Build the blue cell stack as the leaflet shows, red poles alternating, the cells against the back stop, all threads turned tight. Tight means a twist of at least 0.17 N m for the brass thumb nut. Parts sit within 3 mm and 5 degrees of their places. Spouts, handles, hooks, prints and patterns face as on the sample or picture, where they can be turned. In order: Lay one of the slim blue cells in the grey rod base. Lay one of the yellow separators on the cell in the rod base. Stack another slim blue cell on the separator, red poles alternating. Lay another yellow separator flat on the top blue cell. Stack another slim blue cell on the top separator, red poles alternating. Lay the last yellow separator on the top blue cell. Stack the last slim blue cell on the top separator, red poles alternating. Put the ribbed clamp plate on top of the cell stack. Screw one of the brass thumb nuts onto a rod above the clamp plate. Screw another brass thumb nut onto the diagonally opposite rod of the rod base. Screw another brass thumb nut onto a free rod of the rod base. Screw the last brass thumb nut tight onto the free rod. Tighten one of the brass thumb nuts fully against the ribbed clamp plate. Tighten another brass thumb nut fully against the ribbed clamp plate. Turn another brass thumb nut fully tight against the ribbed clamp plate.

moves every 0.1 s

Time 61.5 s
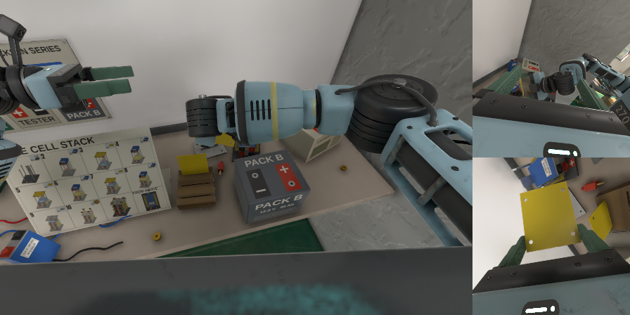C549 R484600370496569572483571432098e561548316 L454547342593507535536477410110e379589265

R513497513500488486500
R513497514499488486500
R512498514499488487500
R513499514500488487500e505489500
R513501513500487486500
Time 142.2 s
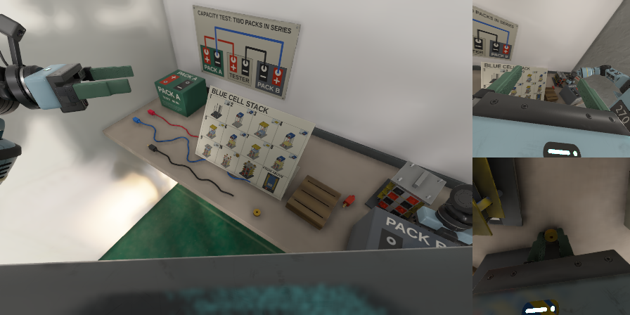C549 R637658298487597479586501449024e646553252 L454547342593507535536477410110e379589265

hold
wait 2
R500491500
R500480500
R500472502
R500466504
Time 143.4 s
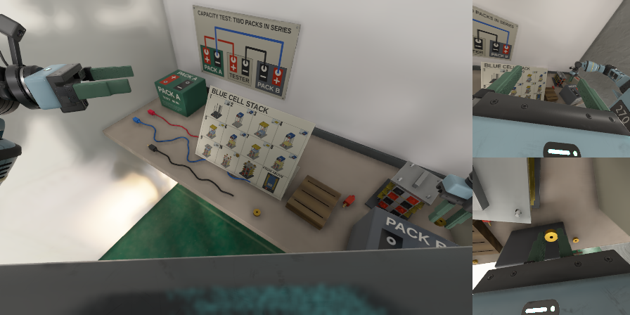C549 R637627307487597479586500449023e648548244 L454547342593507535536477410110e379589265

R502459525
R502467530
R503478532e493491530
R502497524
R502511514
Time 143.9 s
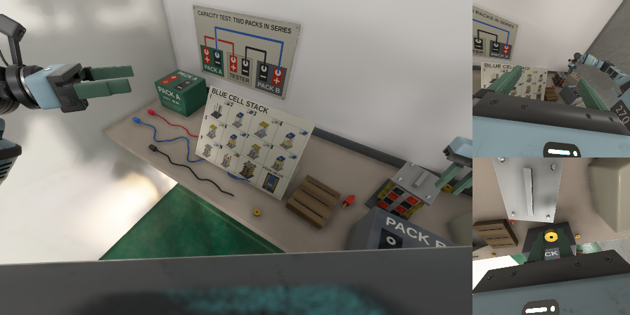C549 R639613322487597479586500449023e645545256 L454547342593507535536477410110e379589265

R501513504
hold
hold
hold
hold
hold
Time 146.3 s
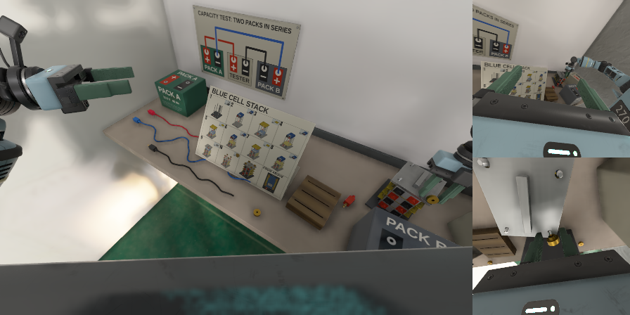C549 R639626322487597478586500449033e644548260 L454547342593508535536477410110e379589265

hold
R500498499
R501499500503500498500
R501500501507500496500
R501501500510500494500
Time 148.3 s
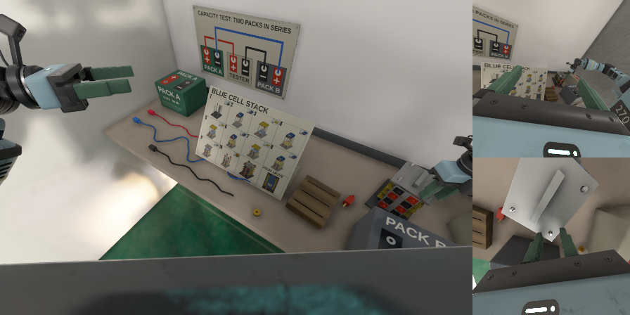C549 R639626322500600500600500494033e647548248 L454547342593507535536477410110e379589265

hold
hold
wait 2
R500489499
R500479496500502500509
R500477482500507500500
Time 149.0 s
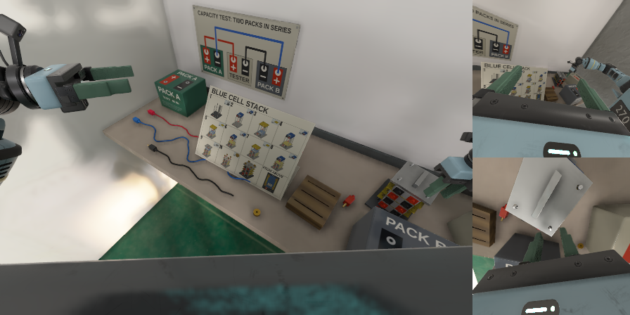C549 R639620321500600500600500492041e648547246 L454547342593507535536477410110e379589265

R501482466500513500500
R504490455500517500500
R506498450499519501500e500508449
R509502449499519501500e496511448
R512504450500519500500e492510449
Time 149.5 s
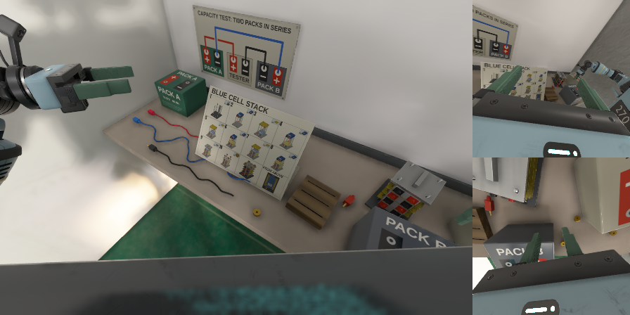C549 R642617295500600501591501459042e648550221 L454547342593507535536477410110e379589265

R515506451500519500500e489507449
R517507452499519500500
R520508453499519500500
R523511454499518500500e483503460
R525513456500518500500e483505465
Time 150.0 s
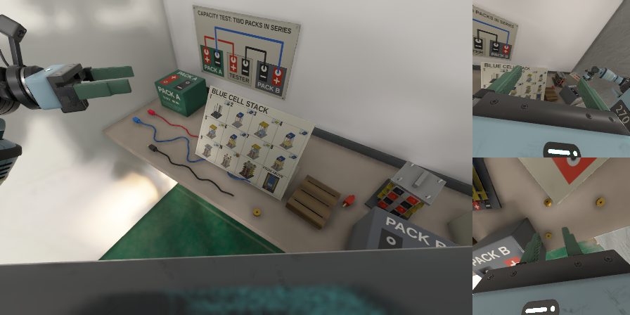C549 R653621270500600500571500430042e641553196 L454547342593508535536477410110e379589265

R527515458500519500500e484504470
R529518461500519500500e486503477
R531522464500519500500e489505485
R532525469500519500500e493507492
R533528474500519500500e498510498
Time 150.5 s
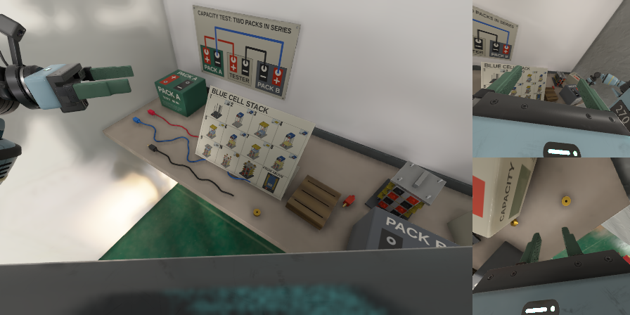C549 R670633250499600501541501409042e634556185 L454547342593507535536477410110e379589265

R533533480499518500500e503513507
R531534486500518499500
R524530493500514499500
R515523498500510500500
R507512500500505499500
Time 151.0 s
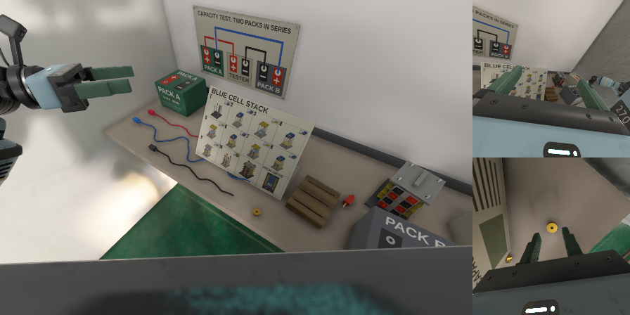C549 R682649246499600501516501401042e636562191 L454547342593508535536477410110e379589266

R502504500500502499500
hold
hold
hold
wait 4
R498510499
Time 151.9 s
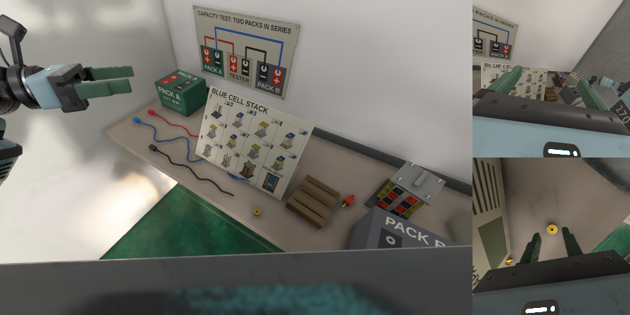C549 R683649246500600501515501401042e636563191 L454547342593507535536477410110e379589266

R497521499499499500500
R498523500
R499520500e500512506
R499512499e499508502
hold
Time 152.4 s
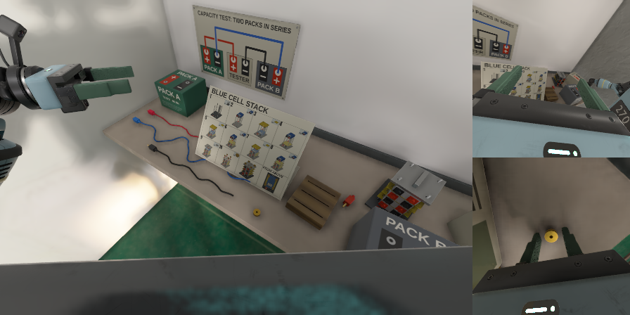C549 R682659245500600500516500401042e637567194 L454547342593508535536477410110e379589265

R500500500
R500500500500500500472
hold
R500500500
hold
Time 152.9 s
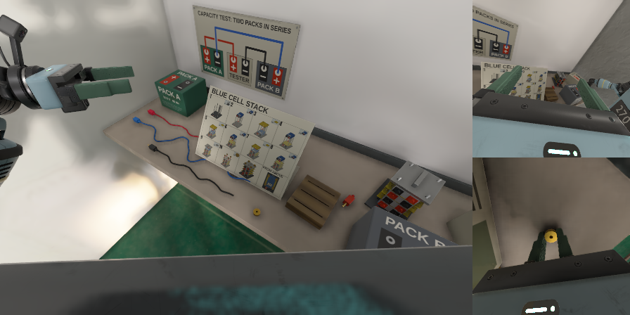C549 R682659246500600500516500401022e637567194 L454547342593508535536477410110e379589266

hold
hold
R500490500
R499478500500500500490
R495468500500498500500
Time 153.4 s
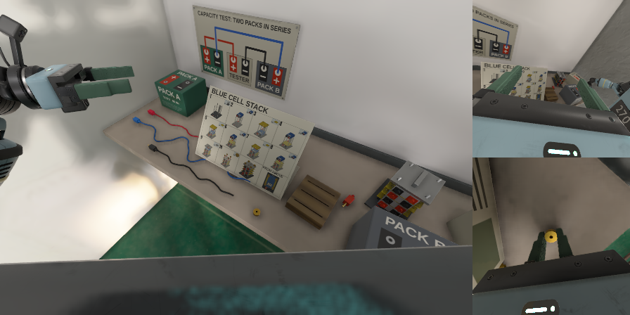C549 R681654246500600500516500401022e636564192 L454547342593508535536477410110e379589266

R489462502500494500500e494484484
R479459506500491500500e493485484
R471460512500489500500e493485486
R467463519499489501500e497487493
R466468526499489501500e502490500
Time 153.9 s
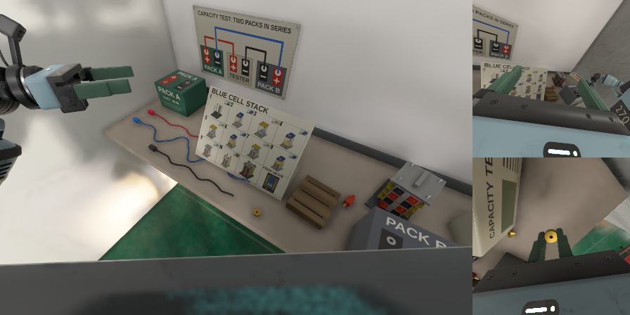C549 R671635249501600500530500405022e633556185 L454547342593508535536477410110e379589265

R467473533500488501500e507493508
R468477537500488501500e511495516
R469482541500489501500e515497524
R472485544500489500500e517498530
R475487547500489500500e518498537
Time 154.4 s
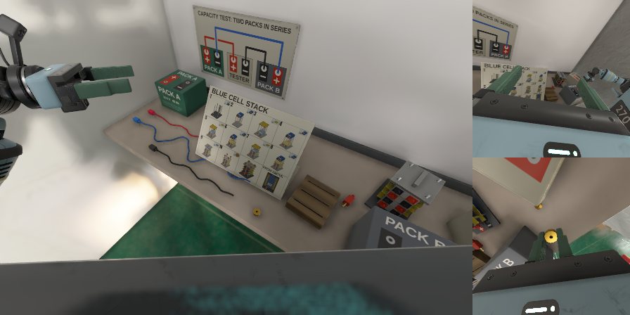C549 R652621271500600500552499414022e640553195 L454547342593507535536478410110e379589266

R477489549500489501500e518497542
R480491550501489501500e516496546
R483493551501489500500e514493549
R485495552500488500500e511494553
R487495553500489500500
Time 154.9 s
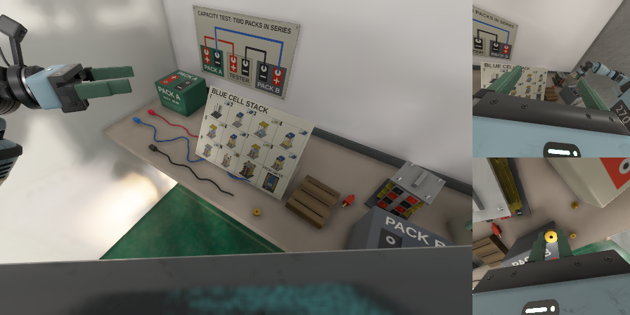C549 R642617298500600499569500428022e648551221 L454547342593508535536477410110e379589266

R491497552500489500500
R494499550501489500500
R497501541501491500500
R500503529501491500500
R501502515501481500500
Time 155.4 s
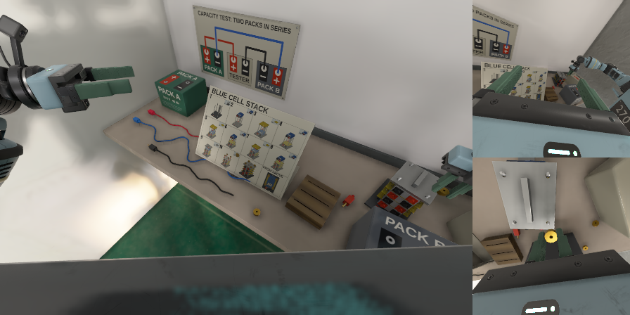C549 R639617322500600500582500442022e648547246 L454548342593508535536477410110e379589266

R500501504501468499500
R500500499500462499500
R500500499500464500500
R500500500500478500500
hold
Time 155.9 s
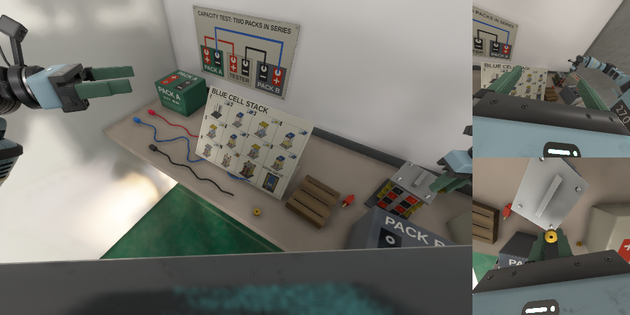C549 R639617323500600500600500495022e648547247 L454547342593508535536477410110e379589266

R500499500500499500500
hold
hold
hold
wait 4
R501508500
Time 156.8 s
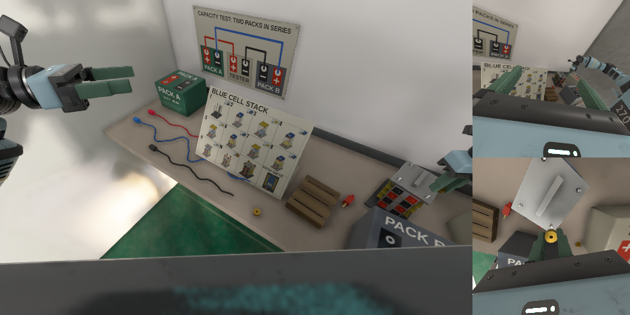C549 R639617323500600500600500496022e648547247 L454547342593508535536477410110e379589266

R501516500
R500516500
R500512500
R500508500
R500506500
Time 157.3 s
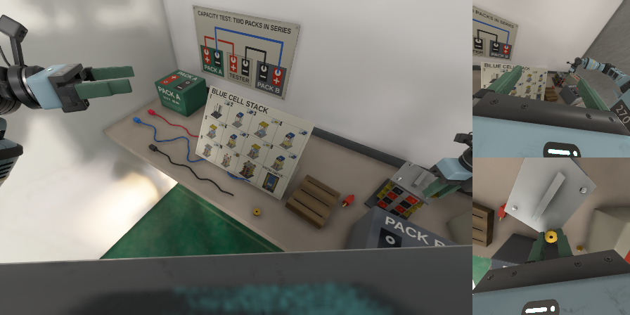C549 R639624323500600500600500496022e647548249 L454547342593508535536477410110e379589266

R500506500
R500506500
hold
R500502499
hold
hold
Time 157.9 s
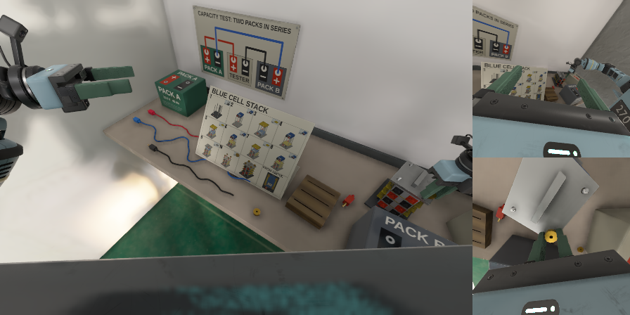C549 R639626323500600500600500496022e647548249 L454547342593507535536477410110e379589266

R500502499500500500509
hold
R500502499500512500500
R500502499500532500500
R500502499499547501500
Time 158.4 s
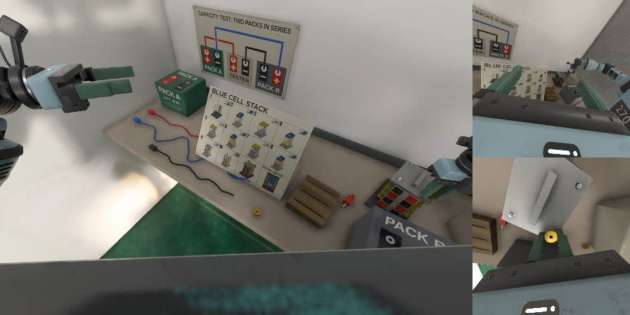C549 R639626323500600500599500483023e647548249 L454548342593507535536477410110e379589266

R500502499499552501500
R500502499499552500500
R501502499500552500500
R501502499500553501500
R501502499499553501500
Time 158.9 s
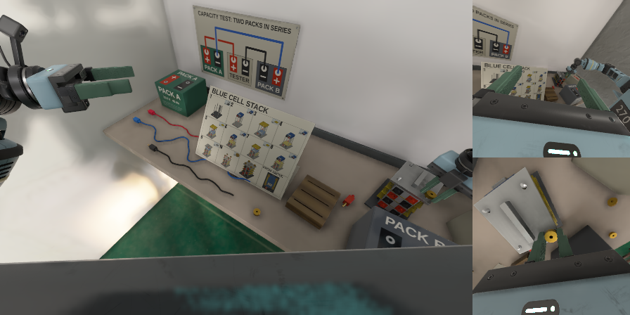C549 R639626323500600500534500406023e648548249 L454547342593507535536477410110e379589266

R501502499499553501500
R501502499499552500500e500498502
R501502498499552500500
R501502498499553501500
R501502498499553501500
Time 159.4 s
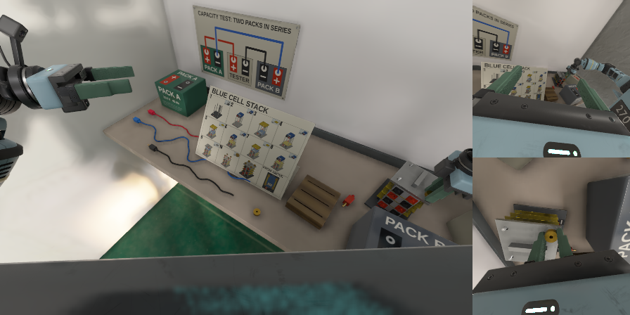C549 R639626323500600500441500420023e647548249 L454547342593507535536477410110e379589266

R501502498499552500500
R500502498499552500500
R500502498499552501500
R500502498499552501500
R500502498499553501500
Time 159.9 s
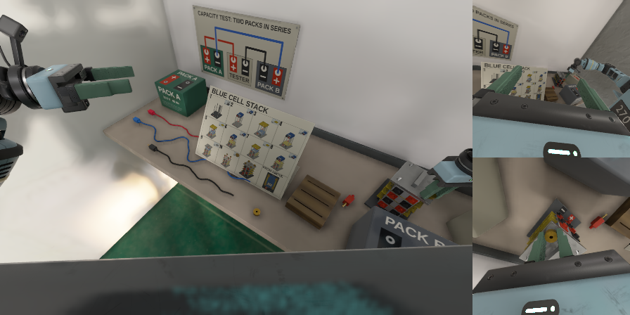C549 R639626323500600500400500504023e647548249 L454547342593508535536477410110e379589266

R500501498499553501500
R500501498499552501500e501496500
R500501498499552501500
R500501498500555501500
R500501498500554501500
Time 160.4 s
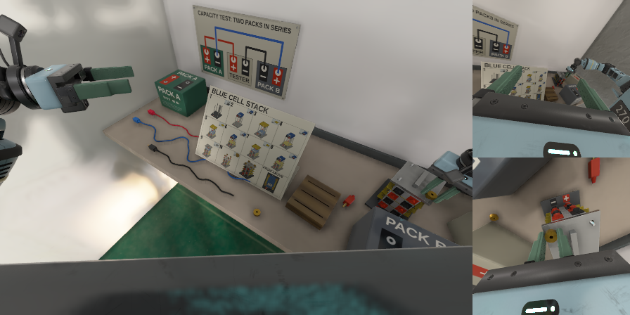C549 R639625323500600500448500585023e647547249 L454547342593507535536477410110e379589265

R500501498499552501500
R500501498499552501500
R500501499499552500500
R500501499499552500500
R500501499500552501500
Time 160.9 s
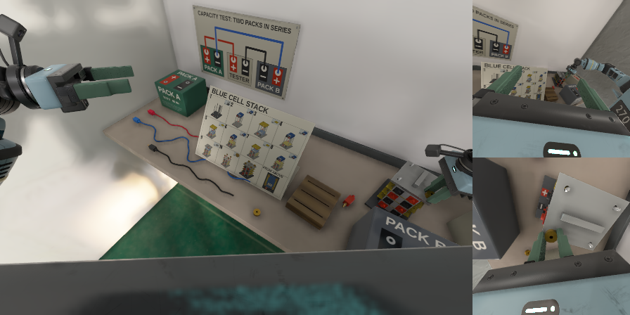C549 R639626323500600500542500591023e647548249 L454547342593507535536477410110e379589266

R500501499500552501500
R500501499500552501500
R500501499499540500500
R500501499499519500500
hold
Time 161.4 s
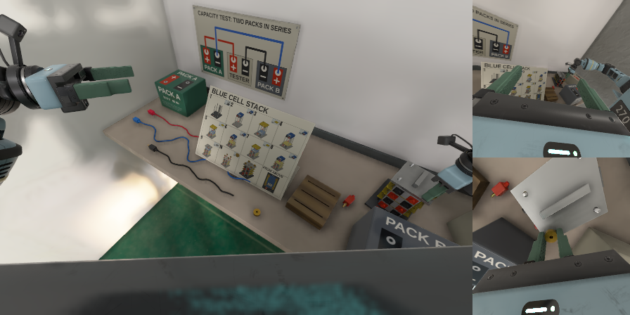C549 R639626323500600500593500537023e647548249 L454547342593507535536477410110e379589265

hold
R500501499500500500511
hold
hold
hold
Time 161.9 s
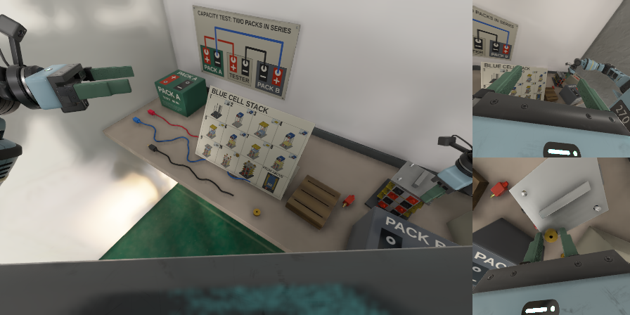C549 R639626322500600500593500537034e647548248 L454547342593507535536477410110e379589266

R500500501500496500500
R500500501500478500500
R500500500500458500500
R500500500500448500500
R500500500500447500500
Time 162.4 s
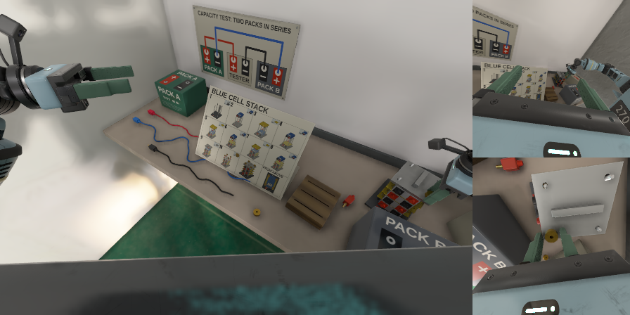C549 R639626323500600500562500579034e647548248 L454547342593507535536477410110e379589266

R500500500500447500500e500497501
R500500500501447500500
R500499501501446499500
R500501499500447499500
R500500500500447500500
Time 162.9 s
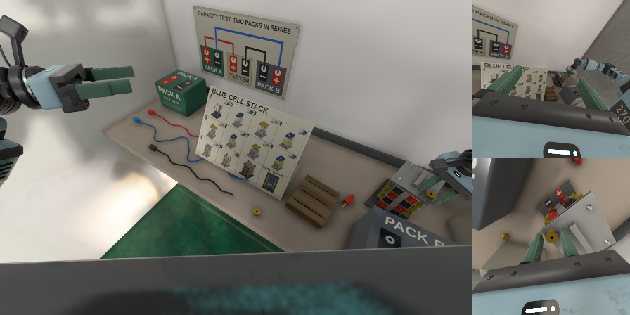C549 R639626323500600500466500594034e647548249 L454548342593508535536477410110e379590266

R500500500500447500500
R500500500500447499500
R500500500500447499500
R500500500500446500500
R500500500500446500500
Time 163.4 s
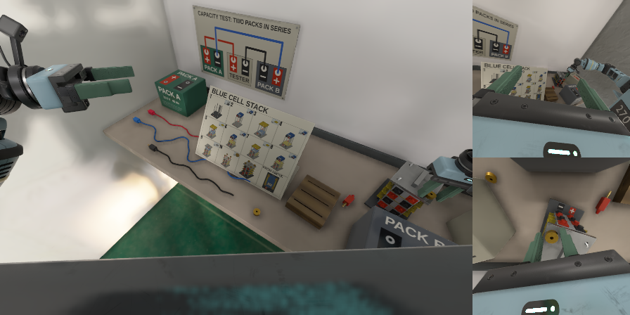C549 R639626323499600499402500522034e647548249 L454547342593507535536477410110e379589266

R500500500501447500500
R500500500501447499500e501497500
R500500499500447499500
R500499501500446500500
R500500500500446500500
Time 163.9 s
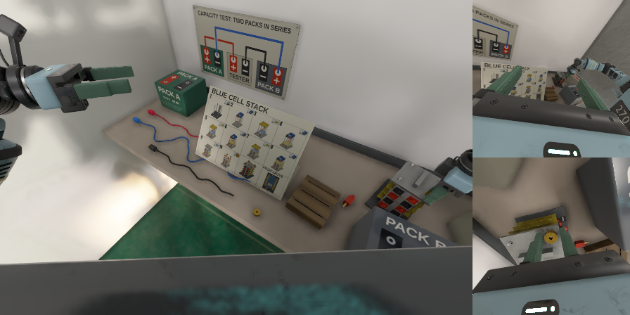C549 R639626322500600499422499437034e647548249 L454547342593508535536477410110e379589265

R500500500500446499500
R500500500501447499500
R500500500501447500500
R500500500500447500500
R500500500500447499500
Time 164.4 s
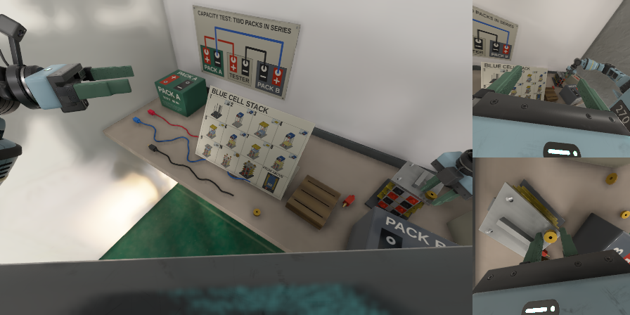C549 R639626323500600499522500402034e647548249 L454547342593507535536477410110e379589266

R500500500500447499500
R500500499500447500500
R500500500500447500500
R501500500501450500500e501496500
R500499500501469500500
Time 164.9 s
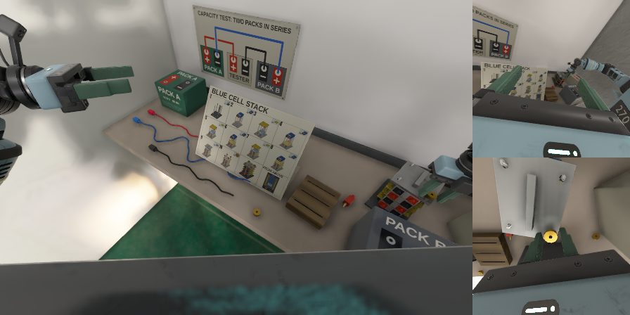C549 R639626322500600499593500463034e647548249 L454547342593508535536477410110e379589265

R500499501500487500500
hold
hold
R500500500501501500487
hold
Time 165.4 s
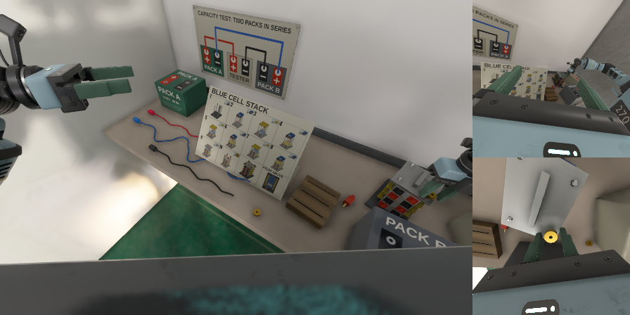C549 R639625323500600500596500473028e647547249 L454547342593507535536477410110e379589265

R500500499500500500500
hold
R500500500500504500500
R500500500500522500500
R500500500499542500500
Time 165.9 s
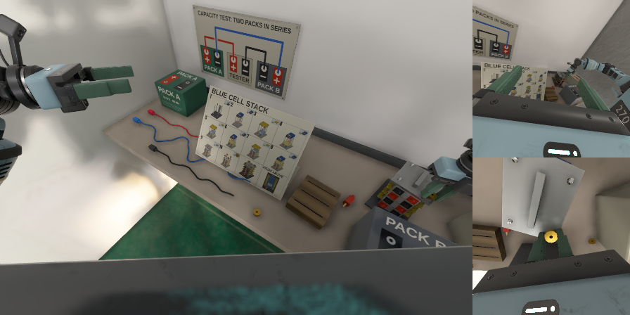C549 R639625323500600500592500460023e647547249 L454547342593507535536477410110e379589265

R500500499499552500500
R501500499500553500500
R501500499500553501500
R501500499500554501500
R501500499499554500500
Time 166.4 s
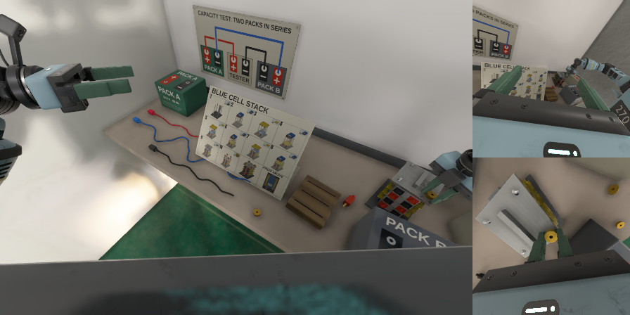C549 R639626323500600500527500404023e648548248 L454547342593507535536477410110e379589265

R501500499499553500500
R501500499499553501500
R501500499500554501500
R501500499499554500500
R501500498499553500500
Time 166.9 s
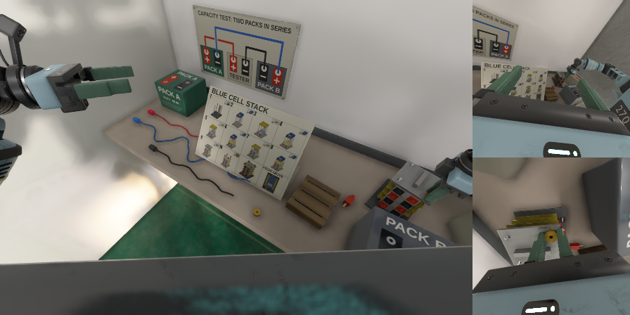C549 R639626323499600500433500426023e647548249 L454547342593507535536477410110e379589265

R500500498499553500500
R500500498499554501500
R500500498499554501500e500498501
R500500498499553501500
R500500498499553501500
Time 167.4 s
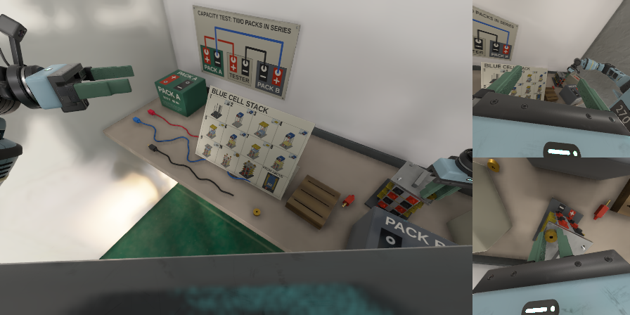C549 R639626323499600500404500527023e647548249 L454547342593507535536477410110e379589266

R500500498499553501500
R500500499499553500500
R499500499500553500500
R499500499500554501500
R499500499500554501500
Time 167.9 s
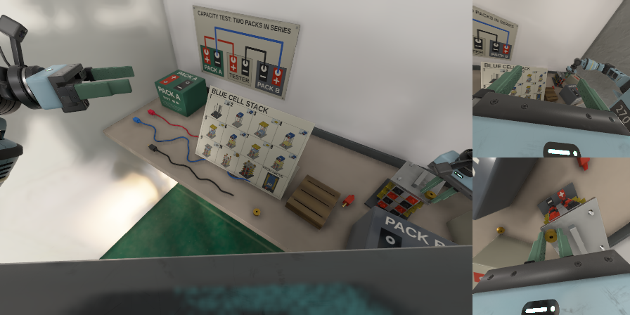C549 R639626323500600500472500596023e647548249 L454547342593508535536477410110e379589266

R499500499499553501500
R499500499499553501500
R499500499500553501500e501496501
R499500500500553501500
R499500500500557501500
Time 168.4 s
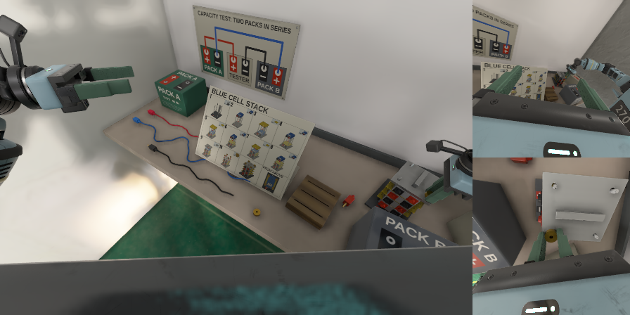C549 R639626323500600500565500576023e647547249 L454547342593508535536477410110e379589265

R500500500500552500500
R500500500500531500500
R500500500500511500500
hold
hold
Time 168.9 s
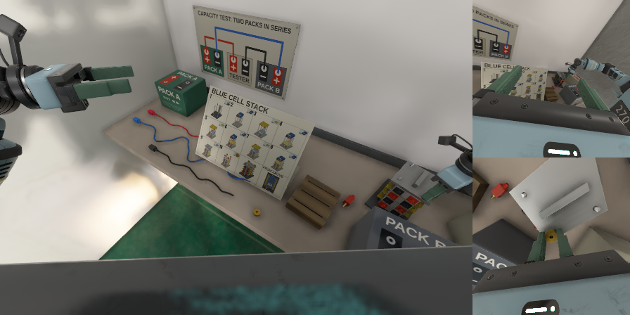C549 R639626323500600500593500536023e647548249 L454547342593508535536477410110e379589266

R500500500500500500511
hold
hold
hold
R500500500500496500500
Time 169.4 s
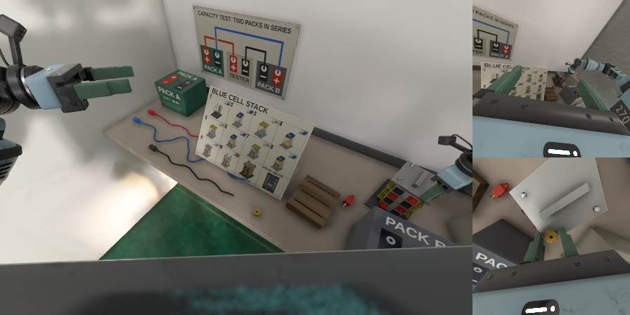C549 R639626323500600500593500536034e647548249 L454547342593508535536477410110e379589266

R500500500500478500500
R500500500500459500500
R500500500500450500500
R500500500500448500500
R500500500500448499500
